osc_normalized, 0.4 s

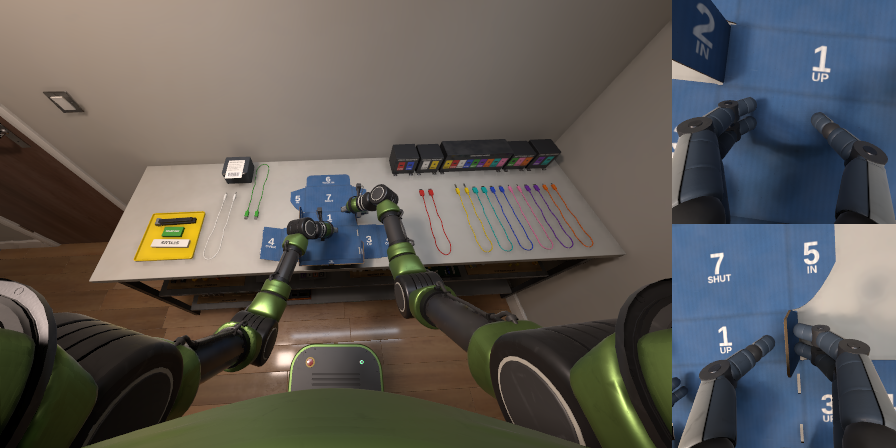R 684 -75 862, 41 7 -91, 7 -100 -4, 20, tips 0 -19 145, 12 19 146, -12 18 146. L 609 63 823, 47 9 -87, 8 -99 -6, 60, tips 0 39 146, 12 -38 147, -12 -38 147. Base. Head 0 58. Camera 95 0 1696, 53 0 -85, 0 -100 0

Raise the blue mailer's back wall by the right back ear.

[-0.003, -0.022, -0.018, -0.031, 0.014, -0.003, 0.88, 0.000, 0.055, -0.023, 0.000, -0.041, -0.013, 0.000, -0.041, -0.013, 0.000, 0.000, 0.000, 0.000, 0.000, 0.000, -0.10, 0.000, 0.000, 0.000, 0.000, 0.000, 0.000, 0.000, 0.000, 0.000, 0.000, 0.000, 0.000, 0.000, 0.000]
